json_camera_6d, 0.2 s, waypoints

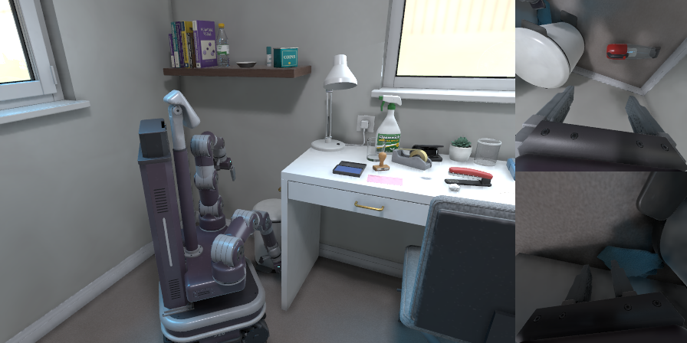R 146 575 1764, 34 88 34, -2 -35 93, 36. L -180 31 1783, 11 78 62, -95 -9 29, 94. Camera 1252, -3 -93 -37
{"right": {"position": [0.146, 0.575, 1.764], "rotation": [-0.941, 0.323, 0.101, -0.021, -0.355, 0.935], "gripper": 0.036}, "left": {"position": [-0.180, 0.031, 1.783], "rotation": [-0.280, 0.620, -0.733, -0.953, -0.089, 0.288], "gripper": 0.094}}

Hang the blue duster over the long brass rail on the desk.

{"right": {"position": [0.150, 0.586, 1.769], "rotation": [-0.932, 0.333, 0.142, 0.010, -0.368, 0.930], "gripper": 0.036}, "left": {"position": [-0.180, 0.031, 1.783], "rotation": [-0.280, 0.620, -0.733, -0.953, -0.089, 0.288], "gripper": 0.094}}
